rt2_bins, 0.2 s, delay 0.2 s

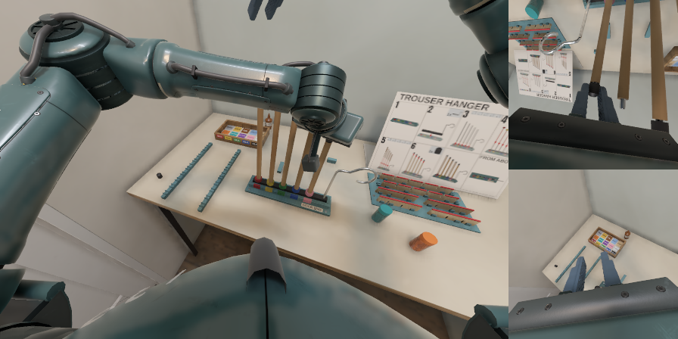R 554 11 1269, 65 37 -67, 49 -87 0, 27. L 461 -163 1054, 58 -46 -67, 62 79 0, 17. Base. Head 3 46. Camera 110 4 1288, 70 3 -72, 5 -100 0

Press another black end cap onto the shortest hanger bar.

0 128 128 131 128 128 128 193 128 128 128 128 129 128 179 128 128 128 128 128
